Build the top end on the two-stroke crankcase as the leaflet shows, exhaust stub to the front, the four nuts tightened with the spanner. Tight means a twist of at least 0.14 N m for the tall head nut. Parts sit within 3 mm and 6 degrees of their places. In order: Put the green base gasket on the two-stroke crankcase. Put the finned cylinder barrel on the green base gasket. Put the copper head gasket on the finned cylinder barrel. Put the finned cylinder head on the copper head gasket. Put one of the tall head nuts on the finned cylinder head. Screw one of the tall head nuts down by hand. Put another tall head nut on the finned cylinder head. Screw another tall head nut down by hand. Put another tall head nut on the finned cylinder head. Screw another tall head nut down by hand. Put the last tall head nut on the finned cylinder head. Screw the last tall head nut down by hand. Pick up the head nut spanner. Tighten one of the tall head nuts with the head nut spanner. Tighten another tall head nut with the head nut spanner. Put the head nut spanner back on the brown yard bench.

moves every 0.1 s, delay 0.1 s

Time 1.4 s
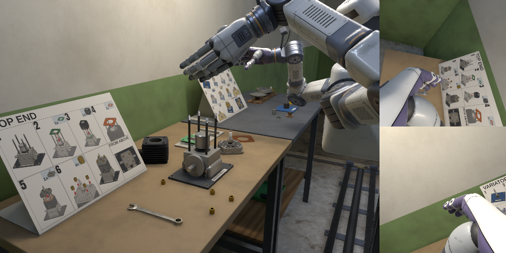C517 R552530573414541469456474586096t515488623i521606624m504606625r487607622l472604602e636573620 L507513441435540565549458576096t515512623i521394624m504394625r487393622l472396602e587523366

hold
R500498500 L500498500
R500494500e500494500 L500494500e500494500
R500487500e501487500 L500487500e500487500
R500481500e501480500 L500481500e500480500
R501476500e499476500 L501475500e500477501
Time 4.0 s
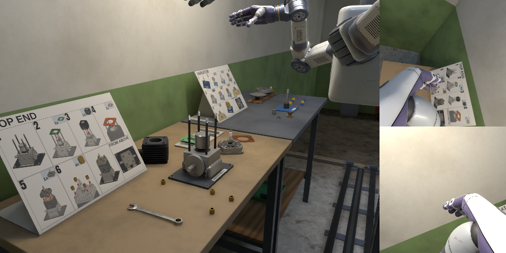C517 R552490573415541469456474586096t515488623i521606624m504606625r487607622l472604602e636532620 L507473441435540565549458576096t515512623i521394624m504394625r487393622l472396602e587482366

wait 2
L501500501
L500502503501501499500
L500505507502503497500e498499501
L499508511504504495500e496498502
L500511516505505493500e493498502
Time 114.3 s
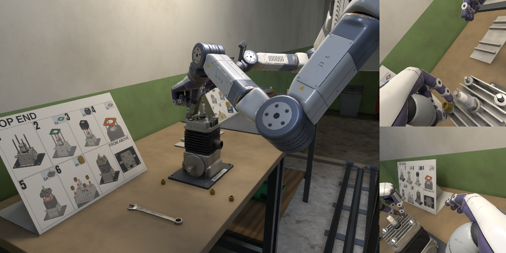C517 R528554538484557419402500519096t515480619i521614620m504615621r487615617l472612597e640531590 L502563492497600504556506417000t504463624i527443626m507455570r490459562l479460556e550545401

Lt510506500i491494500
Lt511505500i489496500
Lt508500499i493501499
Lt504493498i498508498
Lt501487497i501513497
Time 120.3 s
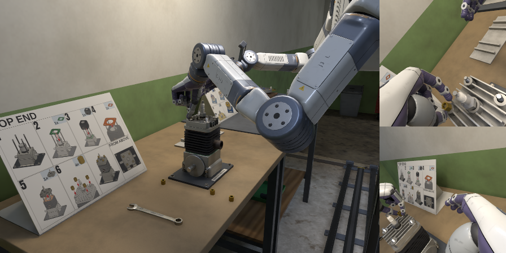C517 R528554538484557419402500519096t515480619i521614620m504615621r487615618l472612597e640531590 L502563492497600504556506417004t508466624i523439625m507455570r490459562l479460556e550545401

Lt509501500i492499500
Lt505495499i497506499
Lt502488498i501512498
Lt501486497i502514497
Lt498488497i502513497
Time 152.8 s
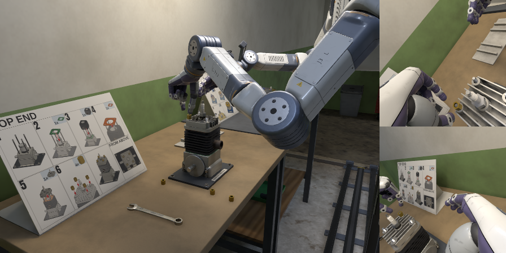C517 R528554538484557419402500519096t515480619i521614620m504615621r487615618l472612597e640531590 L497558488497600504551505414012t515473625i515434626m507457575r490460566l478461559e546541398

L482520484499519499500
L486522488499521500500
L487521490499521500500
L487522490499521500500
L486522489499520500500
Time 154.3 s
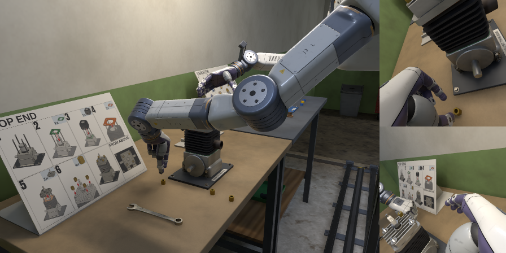C517 R528554538484557419402500519096t515480619i521614620m504615621r487615617l472612597e640531590 L481604475501600500481500402012t515473625i515434626m507457575r490460566l478461559e539537411

hold
hold
L500510500
L499519500500499500500
L500522500
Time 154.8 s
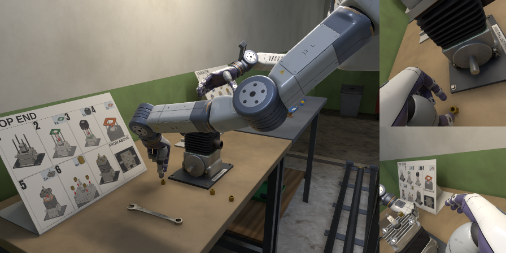C517 R528554538484557419402500519096t515480619i521614620m504615621r487615618l472612597e640531590 L481608475500600500482500402012t515473625i515434626m507457575r490460566l478461559e539537413

L499518501500499501500
L500511500
hold
hold
hold
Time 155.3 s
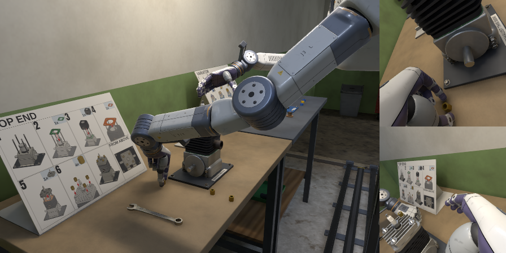C517 R528554538484557419402500519096t515480619i521614620m504615621r487615618l472612597e640531590 L481613475500600500483500402012t515473625i515434626m507457575r490460566l478461559e540538415

hold
Lt499493500i500506500
hold
Lt500493500i501506500
Lt500494500i501506500
Lt501494500i501506500
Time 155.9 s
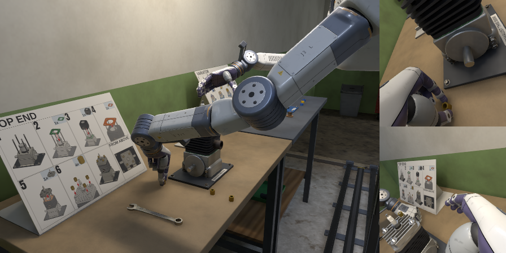C517 R528554538484557419402500519096t515480619i521614620m504615621r487615618l472612597e640531590 L481613475500600500483500402002t515466625i516440626m507457575r490460566l478461559e540538415

Lt500496498i500504498
Lt501491496i501508496m500500498r500500498l501500499
Lt501486495i502513495m500500497r500500497l501500497
Lm500500497
Lm500500497r500500497
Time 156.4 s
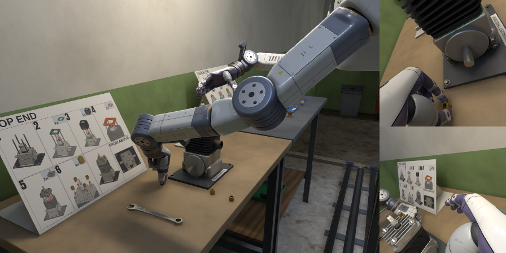C517 R528554538484557419402500519096t515480619i521614620m504615621r487615618l472612597e640531590 L480613475500600500483500401000t515464624i516442626m507457572r490460564l479461557e540538415

Li502513495m500500497r500500497l500500498
Lm500500497l500500498
Lm500500497r500500497l500499498
L500498500
L500488500m500500497r500499497l500499498
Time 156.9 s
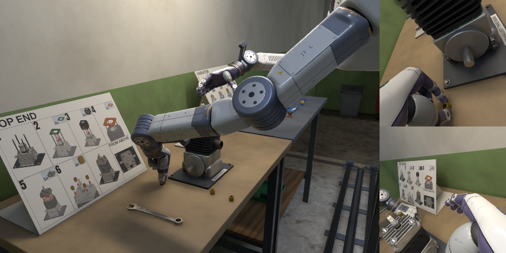C517 R528554538484557419402500519096t515480619i521614620m504615621r487615618l472612597e640531590 L481612475500600500483500401000t514465625i516442625m507456568r490460560l479460554e540538415

L501476500
L503462501t502487496i502512496m500500497r500499498l500499498
L507452501
L509445502m500499498r499499498l500499498
L511443503
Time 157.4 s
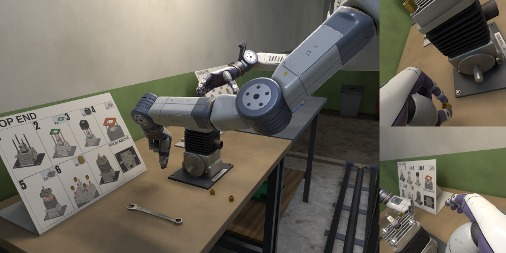C517 R528554538484557419402500519096t515480619i521614620m504615621r487615617l472612597e640531590 L483593475499600500483500401001t515465625i516442625m507456564r490459557l478458552e540537404

L511443504
L511442504e492487485
L511442503
L511443502500499499500
L512447503500495499500
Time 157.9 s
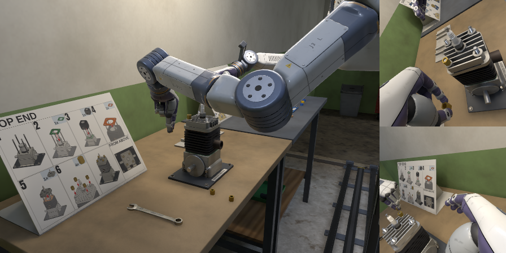C517 R528554538484557419402500519096t515480619i521614620m504615621r487615618l472612597e640531590 L488564477499600500483500401001t515465625i516442625m507455564r490458556l478458551e537531397

L512455504500490499500
L511472504500485499500
L509488503500481499500
L508499503500480500500
L507500502500480500500
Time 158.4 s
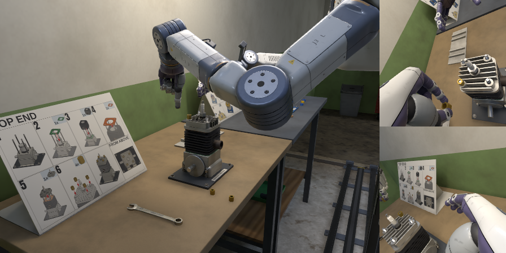C517 R528554538484557419402500519096t515480619i521614620m504615621r487615618l472612597e640531590 L494551479500600500509500400001t515465625i516442625m507455564r490458556l478458551e538531393

L508501502500480500500
L508500502500479500500
L508500503500479500500
L508500503500480500500
L508500503500480500500
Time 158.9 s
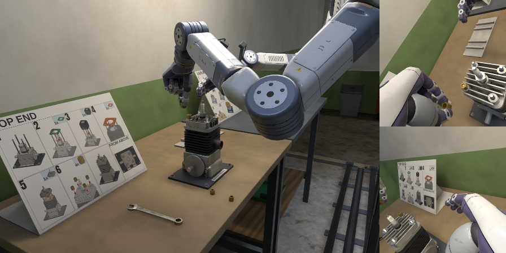C517 R528554538484557419402500519096t515480619i521614620m504615621r487615618l472612597e640531590 L498551480500600500543500410001t515465625i516442625m507455564r490458556l478458551e542535391

L507500502500479500500
L508500502500479500500
L508500503500480500500
L508500503500480500500
L508501502500479500500
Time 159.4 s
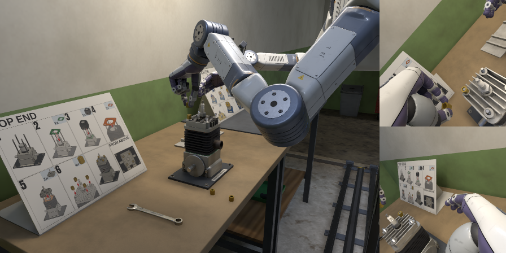C517 R528554538484557419402500519096t515480619i521614620m504615621r487615618l472612597e640531590 L501551481500600500572500431001t515465625i516442625m507455564r490458556l478458551e545540395

L509501503500480500500
L512503504499481500500
L520510506499485500500
L527516508500489500500
L527518508
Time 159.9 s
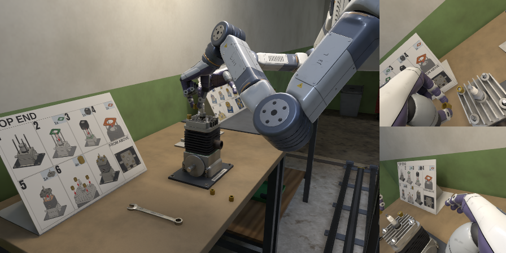C517 R528554538484557419402500519096t515480619i521614620m504615621r487615618l472612597e640531590 L510555483500600500589500455001t515465625i516442625m507455564r490458556l478458551e551546401

L521514506500498500500
L511508503
hold
hold
hold
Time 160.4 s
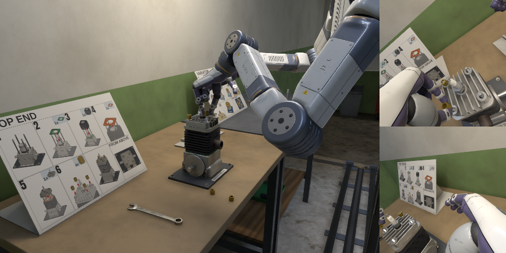C517 R528554538484557419402500519096t515480619i521614620m504615621r487615618l472612597e640531590 L515559485500600500590500457001t515465625i516442625m507455564r490458556l478458551e554548402

L500500500
L500501500
L500502500
L500503499
L499504499
L500504499
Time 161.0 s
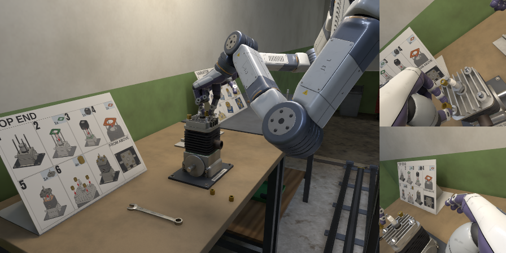C517 R528554538484557419402500519096t515480619i521614620m504615621r487615617l472612597e640531590 L515560484500600500590500456001t515465625i516442625m507455564r490458556l478458551e554548401

L500505500
L500505500
L500506500
L500505500
L500506500
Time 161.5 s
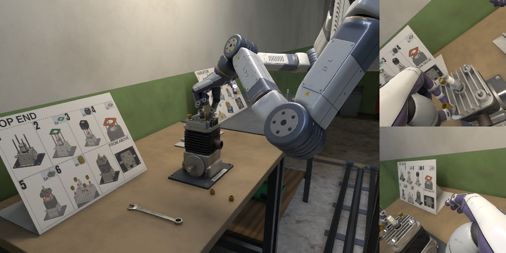C517 R528554538484557419402500519096t515480619i521614620m504615621r487615618l472612597e640531590 L515562484500600500590500456001t515465625i516442625m507455564r490458556l478458551e555549400

L500504500
hold
L500500500
hold
hold
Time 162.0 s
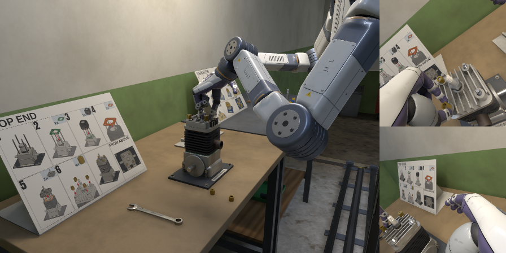C517 R528554538484557419402500519096t515480619i521614620m504615621r487615618l472612597e640531590 L515563484500600500590500456001t515465625i516442625m507455564r490458556l478458551e556549400

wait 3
Lt501495498i501505498m500500501r500500501l500500501
Lt500504500i500496500m500500502r500501502
Lt500505500i500495500m500500503r500501503l500501502
Lm500500503l501501502
Lt501502500i499498500r500500502
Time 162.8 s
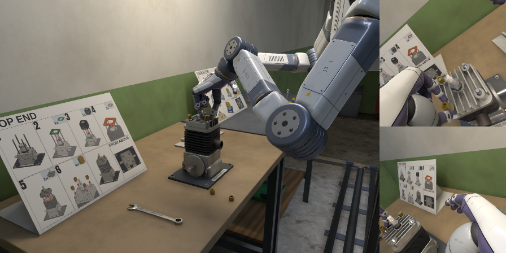C517 R528554538484557419402500519096t515480619i521614620m504615621r487615618l472612597e640531590 L515563484500600500590500456007t515469625i516438625m507455567r490459558l478459553e556549400

Lm500500502r500500502l501500502
Lt501499500i500501500
Lt501494499i501506499m500500502
Lt501488498i502511498r500500501
Lt501485497i502514497
Lt498488497i502513497
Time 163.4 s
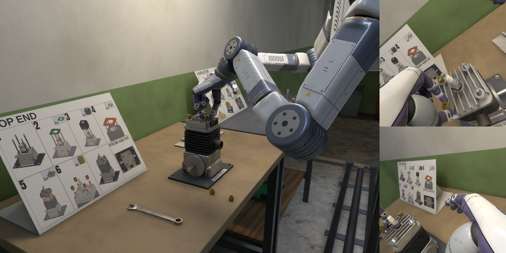C517 R528554538484557419402500519096t515480619i521614620m504615621r487615617l472612597e640531590 L515563484500600500590500456001t516465624i516441625m507455570r490459561l478459555e556549400

Ll500500501
Lt497488497m500500501r500500501
Lt498487496i503513495
Lt498486496
Lt499485497i503513496
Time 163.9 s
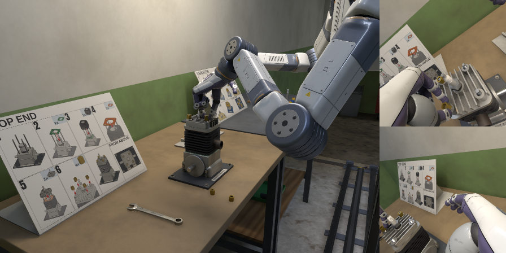C517 R528554538484557419402500519096t515480619i521614620m504615621r487615617l472612597e640531590 L515563484500600500590500456001t512465625i519443626m507455570r490459562l478459556e556549400

Li502513496
hold
Lt503486497i500513496
Lt497498499i503502499
Lt495500499i505499499
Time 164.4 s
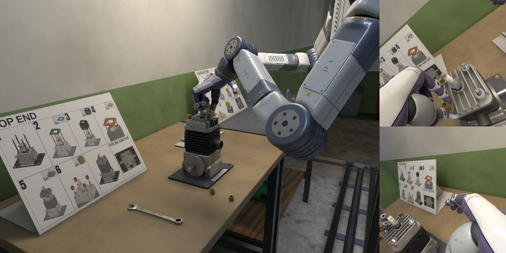C517 R528554538484557419402500519096t515480619i521614620m504615621r487615618l472612597e640531590 L515563484500600500590500456000t507462625i523445626m507455570r490459562l478459556e556549400

Lt495501499
Lt499503500i500496500
Lt506506500i495494500
Lt510506500i490494500
Lt511505500i490496500
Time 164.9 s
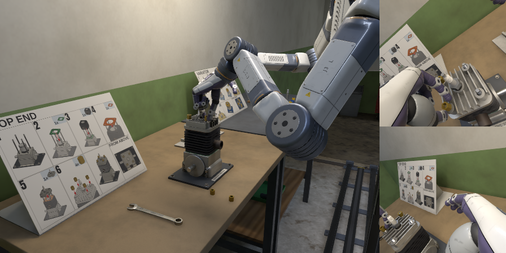C517 R528554538484557419402500519096t515480619i521614620m504615621r487615617l472612597e640531590 L515563484500600500590500456004t509467624i522439625m507455570r490459562l478459556e556549400

Lt507499500i494501500
Lt504492499i499508499
Lt502486497i502514497
Lt498487497i502514497
hold
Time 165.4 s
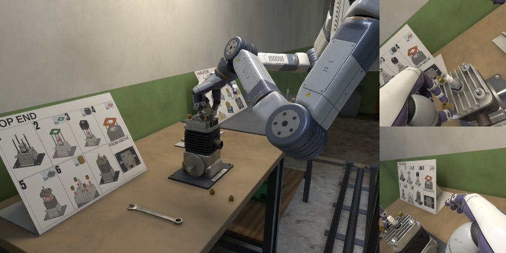C517 R528554538484557419402500519096t515480619i521614620m504615621r487615618l472612597e640531590 L515563484500600500590500456001t515465624i516441626m507455570r490459562l478459556e556549400

Lt498488497i502513496
Lt500487496i503513495
Lt500486496
Li503513496
Lt501485497
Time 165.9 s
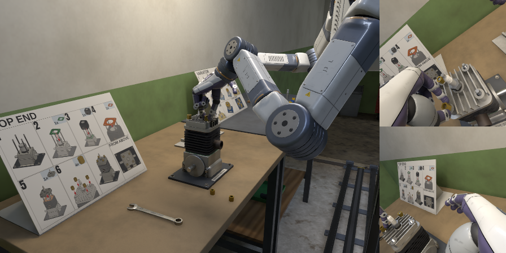C517 R528554538484557419402500519096t515480619i521614620m504615621r487615617l472612597e640531590 L515563484500600500590500456000t511464625i519443626m507455570r490459562l478459556e556549400

Li502513496
hold
Lt497497499i503503499
Lt496499500i504500500
Lt495501500i505499500
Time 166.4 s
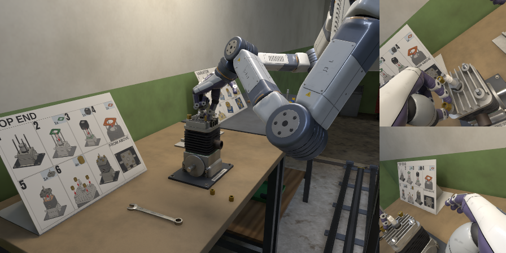C517 R528554538484557419402500519096t515480619i521614620m504615621r487615618l472612597e640531590 L515563484500600500590500456000t505462625i524445626m507455570r490459562l478459556e556549400

Lt498502500i502497500
Lt503505500i497495500
L500500500t509506500i492494500
Lt511505500i489495500
Lt509501499i492499499
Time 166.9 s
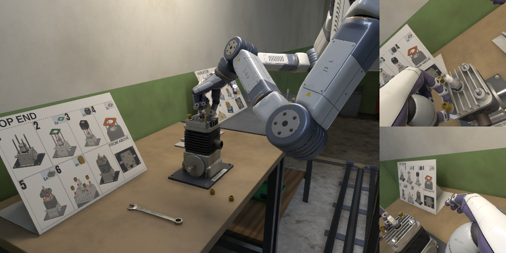C517 R528554538484557419402500519096t515480619i521614620m504615621r487615618l472612597e640531590 L515563484500600500590500456006t511468625i519438626m507455570r490459562l478459556e556549400

Lt505495499i497506499
Lt502489497i501512497
Lt501486497i502514497
Lt498487497
hold
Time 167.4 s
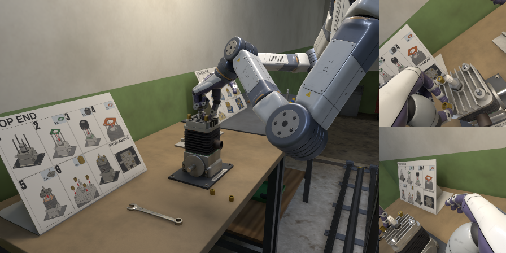C517 R528554538484557419402500519096t515480619i521614620m504615621r487615618l472612597e640531590 L515563484500600500590500456001t515465625i516442626m507455570r490459562l478459556e556549400

Li503513496
Lt499487496i503513495
Lt499486496i503513495
Lt500485497i502513496
Li502513496
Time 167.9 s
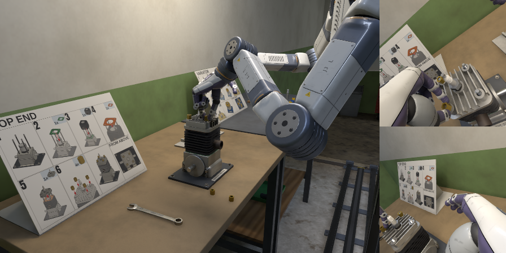C517 R528554538484557419402500519096t515480619i521614620m504615621r487615618l472612597e640531590 L515563485500600500590500456000t510464625i519443626m507455570r490459562l478459556e556549400

Li502513496
Lt503486497
Lt497498500i503501500
Lt495501500i504498500
Lt496502500
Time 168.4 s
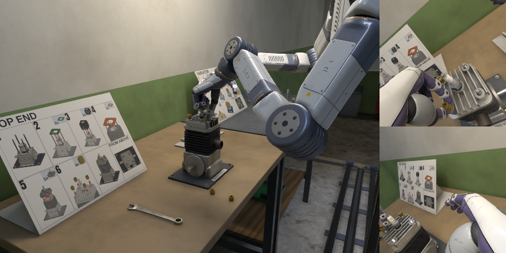C517 R528554538484557419402500519096t515480619i521614620m504615621r487615617l472612597e640531590 L515563484500600500590500456000t504462625i525445626m507455570r490459562l478459556e556549400

Lt501504500i500495500
Lt507506500i494494500
Lt511506500i490494500
Lt510503499i491498499
Lt506498499i495503499
